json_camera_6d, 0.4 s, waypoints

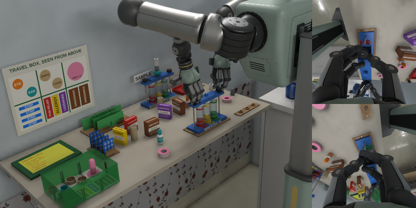R 283 -82 1770, -2 96 28, 48 26 -84, 19, tips 0 -10 143, 23 -1 141, 0 27 148, -23 -1 141. L 161 -23 1667, 25 87 42, -53 -24 82, 17, tips 0 15 144, 23 -12 145, 0 -20 148, -23 -3 142. Base. Camera 1759, -6 -90 -42
{"right": {"position": [0.283, -0.082, 1.770], "rotation": [0.878, -0.116, 0.464, 0.478, 0.261, -0.839], "gripper": 0.019, "thumb": [0.000, -0.010, 0.143], "index": [0.023, -0.001, 0.141], "middle": [0.000, 0.027, 0.148], "ring": [-0.023, -0.001, 0.141]}, "left": {"position": [0.161, -0.023, 1.667], "rotation": [-0.814, 0.422, -0.400, -0.526, -0.240, 0.816], "gripper": 0.017, "thumb": [0.000, 0.015, 0.144], "index": [0.023, -0.012, 0.145], "middle": [0.000, -0.020, 0.148], "ring": [-0.023, -0.003, 0.142]}, "base": [0.000, 0.000, 0.000]}

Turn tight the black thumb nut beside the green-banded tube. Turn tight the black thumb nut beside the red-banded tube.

{"right": {"position": [0.282, -0.081, 1.769], "rotation": [0.877, -0.116, 0.466, 0.480, 0.260, -0.838], "gripper": 0.004, "thumb": [0.000, 0.008, 0.134], "index": [0.023, -0.001, 0.141], "middle": [0.000, -0.007, 0.135], "ring": [-0.023, -0.001, 0.141]}, "left": {"position": [0.159, -0.027, 1.663], "rotation": [-0.740, 0.459, -0.492, -0.626, -0.203, 0.753], "gripper": 0.021, "thumb": [0.000, 0.017, 0.144], "index": [0.023, -0.014, 0.146], "middle": [0.000, -0.022, 0.148], "ring": [-0.023, -0.006, 0.143]}, "base": [0.000, 0.000, 0.000]}
